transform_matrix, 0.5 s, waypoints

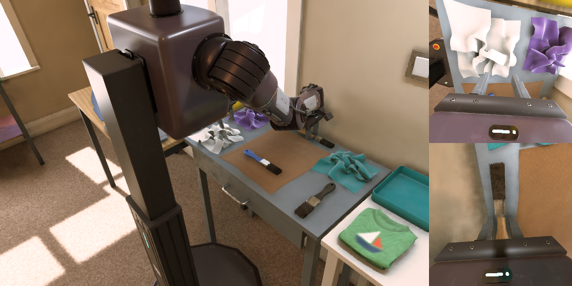R 623 -35 817, 17 0 -98, -98 1 -17, 34. L 362 209 897, 21 0 -98, 98 -1 21, 50. Base. Camera -316 -679 1613, 45 67 -59, 78 -62 -10
right matrix: -0.009 -0.985 0.173 0.623 -1.000 0.009 0.001 -0.035 -0.002 -0.173 -0.985 0.817; gripper: 0.034
left matrix: 0.009 0.978 0.210 0.362 1.000 -0.008 -0.002 0.209 0.000 0.210 -0.978 0.897; gripper: 0.050
base: 0.000 0.000 0.000

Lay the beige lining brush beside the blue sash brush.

right matrix: -0.009 -0.985 0.172 0.624 -1.000 0.009 0.000 -0.035 -0.002 -0.172 -0.985 0.816; gripper: 0.028
